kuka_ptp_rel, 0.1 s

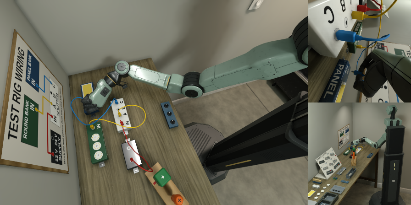R joints -23 34 61 65 -61 -139, 703 463 74, 66 58 -48, -61 78 11, 2, tips 24 40 128, 24 68 131, 8 55 75, -13 52 67. Torso joints 672. Base. Camera 236 548 738, 27 -41 -87, -79 -62 5

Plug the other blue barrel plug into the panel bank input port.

PTP_REL {A1 -0.05, A2 -0.09, A3 0.05, A4 -0.03, A5 0.13, A6 -0.25}
GRIP(0.0)
